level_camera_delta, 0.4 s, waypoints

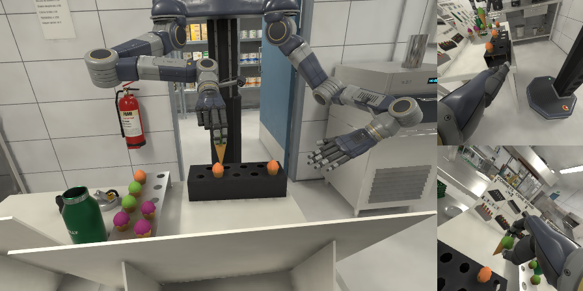R -8 235 580, 4 93 -37, 9 -38 -92, 27, tips 15 25 124, 24 67 126, 6 67 125, -10 41 58, -22 41 53. L 367 377 710, -17 89 43, 95 3 31, 28, tips 55 -104 74, 26 -141 100, 5 -154 102, -17 -145 97, -40 -123 85. Base. Camera 434, -2 40 92, 100 4 0

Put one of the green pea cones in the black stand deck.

R585508533500500500485t501506499i499494499m500498499r500500500l500500499 L501501500500500499499t500500500i500498497m500501500r500500500l500500500 B500500500
